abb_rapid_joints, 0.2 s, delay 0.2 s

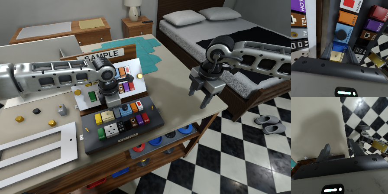R joints 75 58 -84 108 -99 86 124, 420 -260 117, 1 0 -100, -96 -26 -1, 62. L joints 80 23 -100 87 82 -76 -9, 455 68 57, -1 -1 -100, -97 -26 1, 43. Torso joints 434. Base. Head -8 48. Camera 118 -11 505, 66 -9 -75, -14 -99 0
T_ROB_R: MoveAbsJ [75.4,58.5,-83.7,108.1,-99.5,86.4,124.2], vmax, fine, tool0;
T_ROB_R: g_MoveTo 61.9;
T_ROB_L: MoveAbsJ [80.5,22.5,-99.8,87.4,82.2,-76.0,-8.6], vmax, fine, tool0;
T_ROB_L: g_MoveTo 42.8;
Set_torso [433.9];
Set_base [0.0,0.0,0.0];
Set_head [-8.0,48.3];

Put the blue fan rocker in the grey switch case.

T_ROB_L: MoveAbsJ [79.3,22.3,-100.2,86.6,81.3,-75.0,-8.8], vmax, fine, tool0;
T_ROB_L: g_MoveTo 32.8;
